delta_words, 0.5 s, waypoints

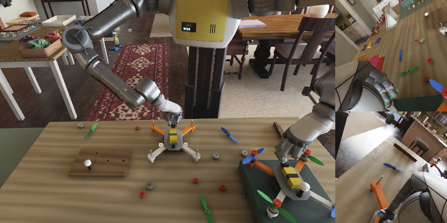R 8 623 745, 0 100 0, 100 0 -5, 6, tips 16 36 134, 17 67 135, 7 49 68, -12 47 60. L 360 493 431, 0 100 -1, 88 0 47, 31, tips 15 -27 134, 25 -74 135, 7 -74 135, -11 -44 71. Base. Camera 1532, -2 59 80, 100 3 0

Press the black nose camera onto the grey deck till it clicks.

R down 12 near 2 tipnear 1 ccw 1 close 6t505538481i508462480m500500500r500499500 L right 0t500501500i500501500m500499500r500500499 B500500500
